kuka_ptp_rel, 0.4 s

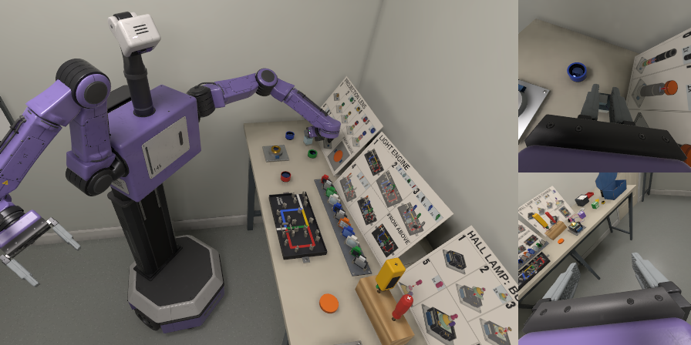R joints 170 -15 -96 144 99 -98 89, 245 -473 326, 87 2 -50, -4 -99 -11, 94. L joints 104 68 49 70 26 131 93, 380 653 67, -60 48 -65, 63 78 -1, 22. Torso joints 770. Base. Camera 817 -581 1000, -36 63 -69, 85 53 5

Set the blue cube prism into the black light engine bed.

R: PTP_REL {A1 0.03, A2 0.09, A3 -0.06, A4 -0.04, A5 -0.03, A6 -0.03, A7 -0.04}
L: PTP_REL {A1 2.77, A2 0.50, A3 -1.35, A4 1.13, A5 -1.55, A6 2.20, A7 -1.77}
L: GRIP(0.0)
